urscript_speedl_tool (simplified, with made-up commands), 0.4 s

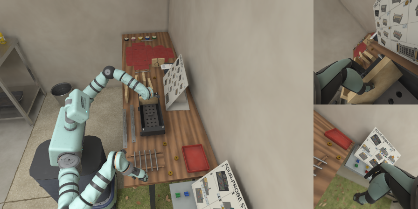R -85 977 423, 0 100 0, 98 0 -22, 31, tips 13 9 104, 13 69 105, 5 37 62. L -66 1041 1095, 1 98 18, 14 18 -97, 15, tips 13 -25 104, 17 -52 105, 4 -53 105. Base. Camera 2026, 0 72 70, 100 0 0

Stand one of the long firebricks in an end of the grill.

right: speedl(in_tool([-0.002, -0.001, 0.000, 0.00, 0.00, 0.00]), a=5)
right: rq_move(157)
right: set_thumb([0.000, 0.000, 0.000])
right: set_index([0.000, 0.000, 0.000])
right: set_middle([0.000, 0.000, 0.000])
left: speedl(in_tool([-0.002, 0.008, 0.028, 0.00, 0.00, 0.00]), a=5)
left: rq_move(255)
left: set_thumb([0.000, 0.000, 0.000])
left: set_index([0.000, 0.000, 0.000])
left: set_middle([0.000, 0.000, 0.000])
set_base([0.000, 0.000, 0.000])
